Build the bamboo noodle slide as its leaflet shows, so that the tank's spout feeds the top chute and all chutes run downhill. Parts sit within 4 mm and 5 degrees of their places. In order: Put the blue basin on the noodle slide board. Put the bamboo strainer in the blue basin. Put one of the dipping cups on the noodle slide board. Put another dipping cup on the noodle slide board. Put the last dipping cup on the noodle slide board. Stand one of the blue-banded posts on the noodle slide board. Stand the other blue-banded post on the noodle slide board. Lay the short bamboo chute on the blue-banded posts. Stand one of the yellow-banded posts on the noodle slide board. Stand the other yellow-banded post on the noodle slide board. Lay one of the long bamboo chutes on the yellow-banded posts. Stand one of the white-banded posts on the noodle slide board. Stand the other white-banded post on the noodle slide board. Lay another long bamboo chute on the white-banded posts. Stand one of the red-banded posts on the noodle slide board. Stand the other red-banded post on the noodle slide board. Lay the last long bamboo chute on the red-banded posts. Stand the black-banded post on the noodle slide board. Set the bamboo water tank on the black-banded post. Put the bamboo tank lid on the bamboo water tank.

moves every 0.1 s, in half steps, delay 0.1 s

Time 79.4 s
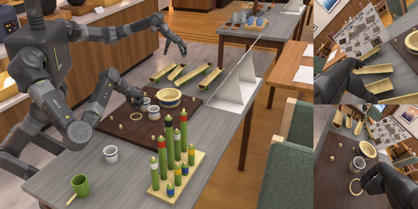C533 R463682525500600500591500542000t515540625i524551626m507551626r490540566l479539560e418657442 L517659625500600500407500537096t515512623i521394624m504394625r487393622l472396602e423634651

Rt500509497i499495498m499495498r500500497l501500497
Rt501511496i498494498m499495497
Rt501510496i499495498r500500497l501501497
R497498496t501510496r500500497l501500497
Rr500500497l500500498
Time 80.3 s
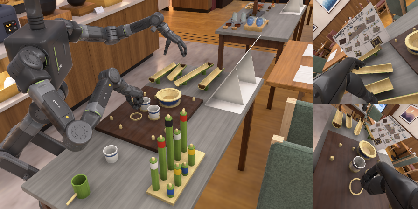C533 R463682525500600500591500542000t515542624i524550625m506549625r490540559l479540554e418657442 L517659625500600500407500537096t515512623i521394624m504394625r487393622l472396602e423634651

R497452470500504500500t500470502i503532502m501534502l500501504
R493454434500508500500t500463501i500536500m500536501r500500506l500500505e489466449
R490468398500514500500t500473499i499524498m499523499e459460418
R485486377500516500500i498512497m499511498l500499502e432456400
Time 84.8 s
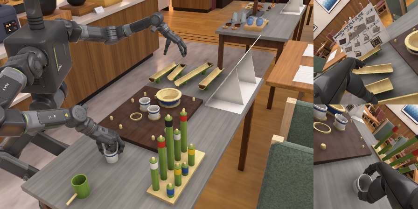C533 R441691458499600500600501508048t515514624i524576626m506577625r490540561l479539555e372607401 L516659625500600500407500537096t515512623i521394624m504394625r487393622l472396602e423634651

R503488504i499494499r500501497l500501498
R512472510500498500500
R531456525500494498500l500501498
R553450548500488498500r499501498l500501498
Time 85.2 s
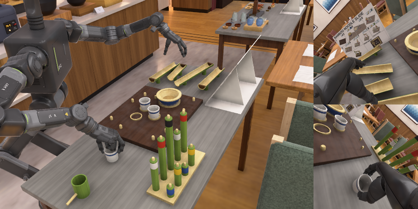C533 R443688459499600500600501509048t515514624i524576625m506576625r490541558l479540553e373608401 L516659625500600500407500537096t515512623i521394624m504394625r487393622l472396602e423634651

R570452573500486500500
R573458593500484500500e581634537
R567464608500482500500r500502499l500501499
R557470618500482500500
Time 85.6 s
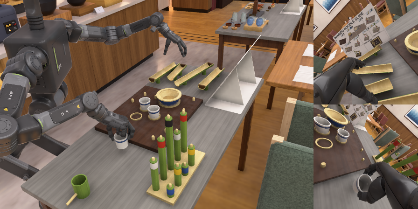C533 R454680471500600500599500517048t515514624i524576625m506576625r490541556l478541551e381625404 L516659625500600500407500537096t515512623i521394624m504394625r487393622l472396602e423634651

R544478622500482500500
R532486628500484500500
R520494628500484498500
R508502630502484498500
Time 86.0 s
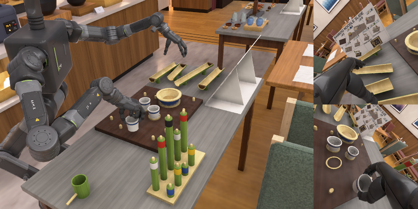C533 R464676497499600500596501529048t515514624i524576625m506576625r490543556l478542551e407648424 L517659625500600500407500537096t515512623i521394624m504394625r487393622l472396602e423634651

R498508620502484498500
R490514605502486500500e550534579
R488520583500488500500e535524561
R489524555500492500500
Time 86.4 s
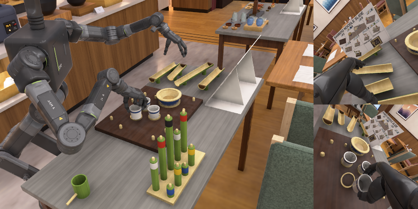C533 R464679519499600500592500539048t515514624i524576625m506576626r490543556l478542551e417655439 L517659625500600500407500537096t515512623i521394624m504394625r487393622l472396602e423634651

R491520530
R494510511502498500500
hold
hold
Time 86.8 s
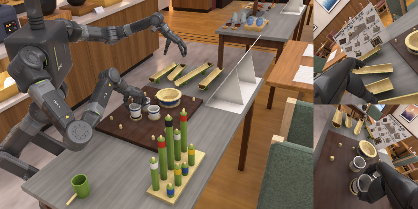C533 R463682525499600501591501542048t515514624i524576625m506576626r490543556l478542551e417657442 L517659625500600500407500537096t515512623i521394624m504394625r487393622l472396602e423634651

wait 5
R498498498
hold
hold
R498498498
R498500498498500498500
R498504498
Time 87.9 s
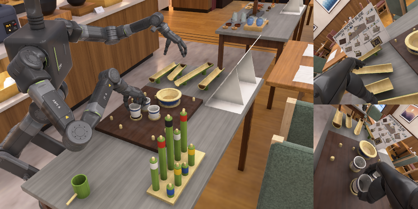C533 R463682525499600500591500542048t515514624i524576625m506576626r490543556l478542551e417657442 L517659625500600500407500537096t515512623i521394624m504394625r487393622l472396602e423634651

R498508498
R498510498
R498510498
R498510498
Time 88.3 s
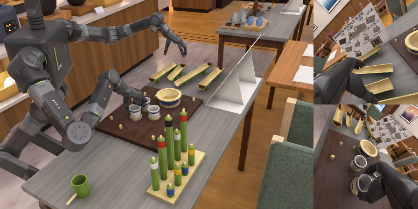C533 R463684525500600500591500542048t515514624i524576625m506576626r490543556l478542551e417658442 L517659625500600500407500537096t515512623i521394624m504394625r487393622l472396602e423634651

R498510498
R498508498
hold
hold
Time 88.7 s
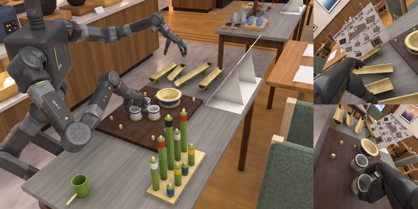C533 R463686525500600500591500542048t515513624i524576625m506577625r490543556l478542551e416658442 L517659625500600500407500537096t515512623i521394624m504394625r487393622l472396602e423634651

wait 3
Rt500507499i500497499m500496499
Rt500501500i500499500m500499500
Rt500499500i500501500m500501500
Rt500499500i500502500m500502500
Rt500498500i500502500m500502500
Rt500498500i500502500m500502500
Ri500502500m500502500
R500498498t500501500i500502500m500502500r500499502l500499501
Rr500498506l500498503
Rr500498504l500499505
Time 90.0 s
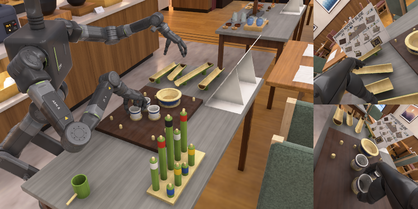C533 R463686525500600500591500542055t515511624i524581625m506581626r490542558l478541552e416658442 L517659625500600500407500537096t515512623i521394624m504394625r487393622l472396602e423634651

R498486498t500496500i500506500m500505500r500498506l501499503
R498462498t500494500i500507500m500507500r500499505l501498504
R499430492l501499504
R502402477500502500500r500500502
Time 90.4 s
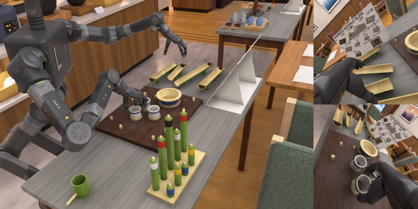C533 R463680525500600500591500542066t515506624i524587625m506587626r490540565l479539557e418657443 L517659625500600500407500537096t515512623i521394624m504394625r487393622l472396602e423634651

R504392453500504500500t500507500i500494500m500493500r500500501l500500502
R507396424500506500500t500513500i500488500m500488500r500500501
R511406399500508500500i500488500m500488500
R515416386500508500500t500501500i500499500m500499500e476434419
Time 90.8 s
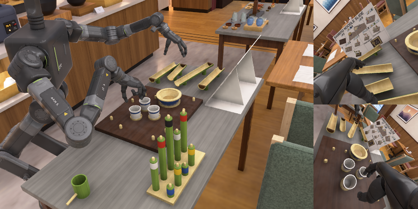C533 R464661513500600500592500538045t515516625i524577625m506577626r490540566l478539559e420647435 L517659625500600500407500537096t515512623i521394624m504394625r487393622l472396602e423634651

R518422379500508502500t500505499i499498500m500497499r500500499l501500499
R519428377500508502500t500502500i500497500m500497500r500501500l501500500
R521434377500508500500t500504500r500500501
R525438374498508500500i500499500m500499500r500500501
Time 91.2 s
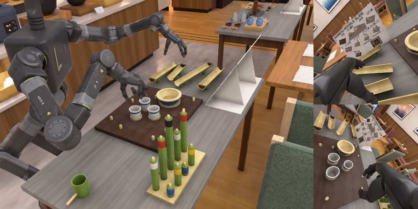C533 R468647489500600500594500533040t515519624i524574625m506574626r490540566l479539559e412635420 L517659625500600500407500537096t515512623i521394624m504394625r487393622l472396602e423634651

R527442376500506500500t500507499i499497500m500496499r500500498l500500499
R531444375500506500500t499500500i500499500m500499500r500500499l500500501
R533450373500508500500t500499500
R537454372500508500500r500500501l500500501
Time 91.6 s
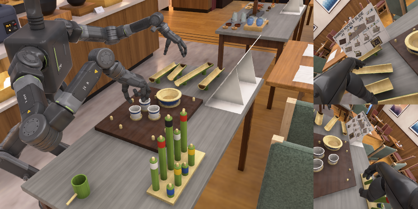C533 R474637465500600500596500529036t515522624i524572625m506572625r490540565l479539560e401626410 L517659625500600500407500537096t515512623i521394624m504394625r487393622l472396602e423634651

R539460372500508500500t500499500m500501500
R543464371500508500500
R545472370498508498500
R549482372498508498500
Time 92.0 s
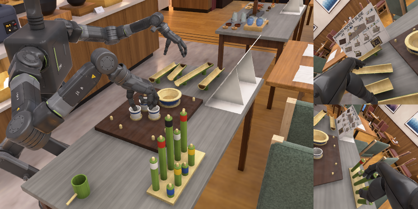C533 R482630441499600501597501524037t515521624i524573625m506573625r490540566l479539560e398621408 L517659625500600500407500537096t515512623i521394624m504394625r487393622l472396602e423634651

R554498377498508498500
R558516380500508500500
R560544390500508500500
R555574407
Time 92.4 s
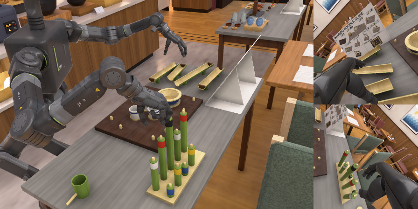C533 R493633417499600501598501519037t515521624i524573625m506573625r490540566l479539560e402621410 L517659625500600500407500537096t515512623i521394624m504394625r487393622l472396602e423634651

R547598431498506498500
R533618454
R520628474
R510626490
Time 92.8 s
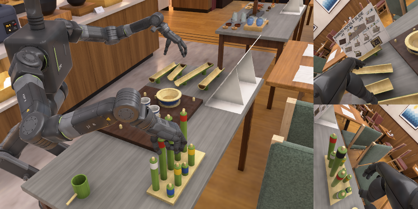C533 R500654406499600501599501517037t515521624i524573625m506573625r490540566l479539560e404627412 L517659625500600500407500537096t515512623i521394624m504394625r487393622l472396602e423634651

R504618497
R500606502
R498594502
R498576502
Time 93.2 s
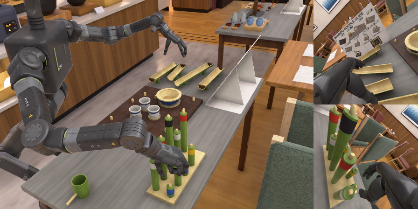C533 R501675406499600500599500517037t515521624i524573625m506573625r490540566l479539560e402635414 L517659625500600500407500537096t515512623i521394624m504394625r487393622l472396602e423634651

R498550502e497512505
R498524502
R498504500
hold
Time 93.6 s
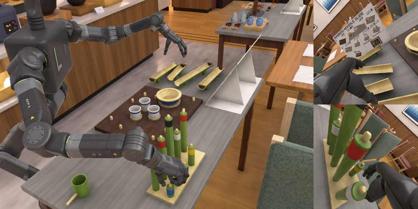C533 R501682406500600500599500517037t515521624i524573625m506573625r490540566l479539560e402637415 L517659625500600500407500537096t515512623i521394624m504394625r487393622l472396602e423634651

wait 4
R499496504
hold
hold
hold
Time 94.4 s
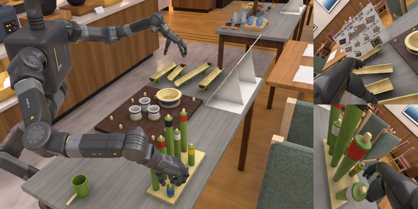C533 R501682406500600500599500517037t515521624i524573625m506573625r490540566l479539560e402637415 L517659625500600500407500537096t515512623i521394624m504394625r487393622l472396602e423634651

R496504503
R494514503
R494524503
R496530503t500502500i500497500m500497500
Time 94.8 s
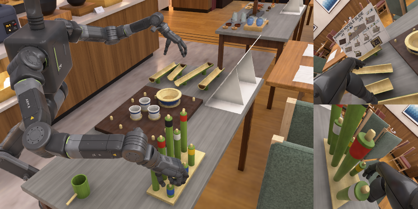C533 R500685407500600500599500517037t515521624i524573625m506573625r490540566l479539560e401638415 L517659625500600500407500537096t515512623i521394624m504394625r487393622l472396602e423634651

R498526500t500505500i500495500m500495500
R498518500i500495500m500495500
R498508500t500504500i500495500m500495500
Rt500504500i500495500m500495500
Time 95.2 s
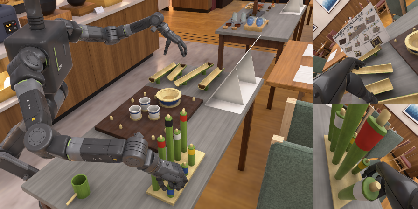C533 R500689407500600500599500517028t515525624i524568625m506568625r490540566l479539560e401639416 L517659625500600500407500537096t515512623i521394624m504394625r487393622l472396602e423634651

Ri500495500m500495500
Rt500504500i500495500m500495500
Rt500499500i500495500m500500499
Ri500494500m500500499
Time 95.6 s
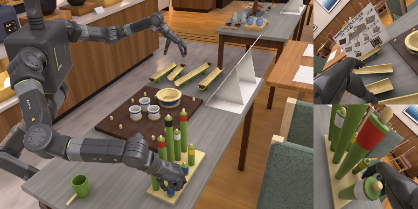C533 R500689407500600500599500517021t515526625i524561626m506564626r490540566l479539560e401639416 L517659625500600500407500537096t515512623i521394624m504394625r487393622l472396602e423634651

Rt500503499i500499499m500498499
Rt500509498i499499499m500495499r500500499l500500499
Rt501512498i499499499m500495499r500500497l501500497 L498498500
R498492500t501510498i499497499
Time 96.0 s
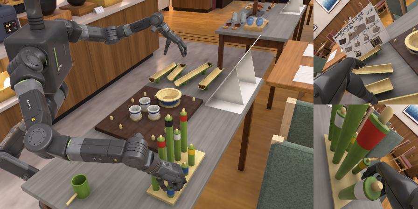C533 R500689407500600500599500517019t515528624i524560625m506563625r490540565l479539559e401639416 L517659625500600500407500537096t515512623i521394624m504394625r487393622l472396602e423634651

R498470500m500495498r500500497l501500497
R498442500t500508498m500494498r500500497l500500497
R498414500r500500497
R498398500r500500497l500500498
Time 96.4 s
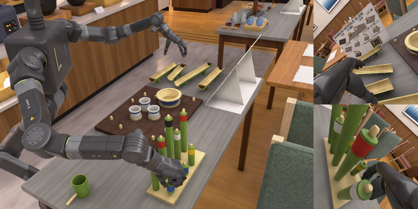C533 R500683407500600500599500517019t516528624i524560625m507563626r490540561l479539555e401638415 L517659624500600500407500537096t515512623i521394624m504394625r487393622l472396602e423634651

R498384502m499494498r500500497l500501498
R498370502
R494364511500496500500
R487362520500492500500r499501499l500501498
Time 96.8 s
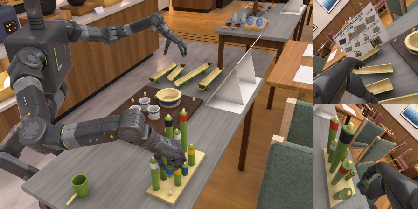C533 R500658407500600500598500517018t516528624i524560625m506563626r491540558l479540553e403629412 L517659624500600500407500537096t515512623i521394624m504394625r487393622l472396602e423634651

R479370542500486500500
R472378564500484500500
R465398589500482500500r500501499l500501499
R459418604500482500500t500510498m500493497
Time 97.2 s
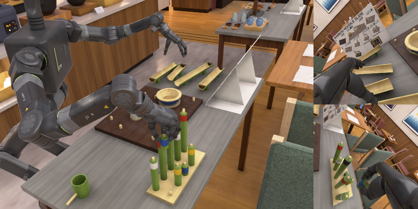C533 R496635418500600500596500527018t516528624i524560625m506563626r490541557l478541551e405623411 L517659625500600500407500537096t515512623i521394624m504394625r487393622l472396602e423634651

R458440619500482500500t500511497i499496499r500502499e504488499
R459456627500482502500t500512497
R460474635502482502500
R465484638502480502500
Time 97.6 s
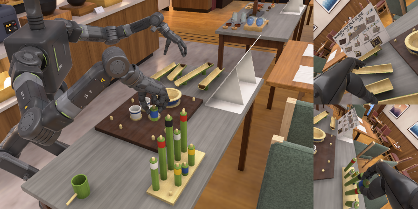C533 R488626441500600499593500538018t515528624i523560625m506563625r490543556l478542551e406621412 L517659625500600500407500537096t515512623i521394624m504394625r487393622l472396602e423634651

R467498640502480500500m500492497
R471504639500482500500
R473512639500482500500
R477516638500482500500
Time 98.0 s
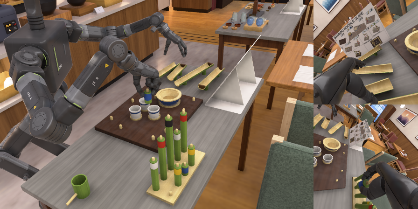C533 R483626468500600499587500549018t515528624i523560625m506563625r490543556l478542551e414625417 L517659625500600500407500537096t515512623i521394624m504394625r487393622l472396602e423634651

R481524637502482502500
R485528637502482502500
R487534638502482500500
R491536636500482498500
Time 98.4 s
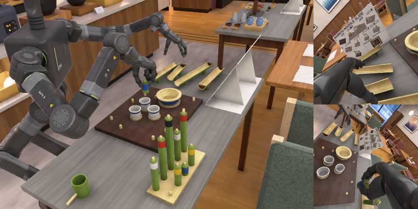C533 R480632494500600500581500559018t515528624i523559625m506563625r490543556l478542551e425629428 L517659625500600500407500537096t515512623i521394624m504394625r487393622l472396602e423634651

R492540631500482500500
R496544631502482500500
R500550630502482500500
R502554630502482500500
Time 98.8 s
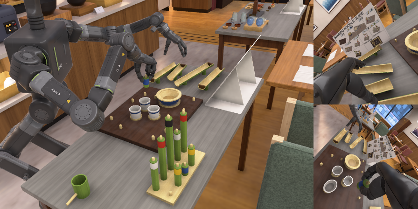C533 R480641519500600500573500568018t515528624i523559625m506563625r490543556l478542551e435635443 L517659625500600500407500537096t515512623i521394624m504394625r487393622l472396602e423634651

R505556625500482500500
R509560622502482498500
R512566618502482498500
R516572613502482498500
